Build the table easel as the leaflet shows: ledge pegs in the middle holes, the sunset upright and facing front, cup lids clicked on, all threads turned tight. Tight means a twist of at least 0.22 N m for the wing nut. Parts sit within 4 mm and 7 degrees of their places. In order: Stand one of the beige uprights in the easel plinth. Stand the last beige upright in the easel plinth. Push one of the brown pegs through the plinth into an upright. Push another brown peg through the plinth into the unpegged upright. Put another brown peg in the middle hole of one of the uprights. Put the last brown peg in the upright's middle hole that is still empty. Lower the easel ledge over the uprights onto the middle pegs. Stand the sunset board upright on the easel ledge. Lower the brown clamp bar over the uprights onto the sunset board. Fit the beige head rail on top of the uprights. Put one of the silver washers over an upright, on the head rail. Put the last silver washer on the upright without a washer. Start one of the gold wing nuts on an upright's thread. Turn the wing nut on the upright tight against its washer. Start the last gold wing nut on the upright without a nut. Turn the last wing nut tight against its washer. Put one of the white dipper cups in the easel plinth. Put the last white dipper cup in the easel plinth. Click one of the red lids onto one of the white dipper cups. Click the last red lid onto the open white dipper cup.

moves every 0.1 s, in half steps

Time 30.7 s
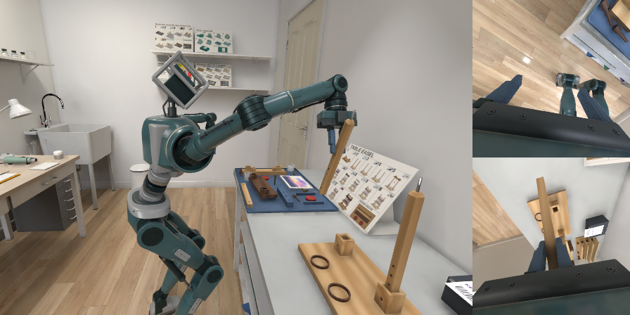C515 R578541421502590457600500503019e510511417 L463592616500600500542500409110e392547639

R523548445461496497500e511534486
R524546447463496499500e511534489
R523542452467496497500e511534489
R518534461474496497500e507528491
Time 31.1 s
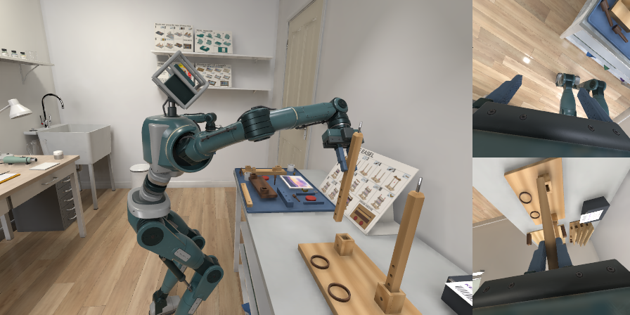C515 R583550411504577437600500506019e513518415 L463592616500600500542500409110e392546639

R510520475483496499500e505520494
R506508487490498500500e502512497
hold
hold
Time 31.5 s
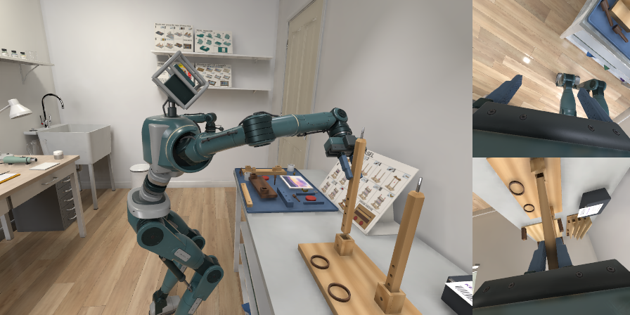C515 R585554406506569428600500508019e514521414 L463592616500600500542500409110e392547639

hold
hold
R500500500
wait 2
R500502500
R500506497
R501514496
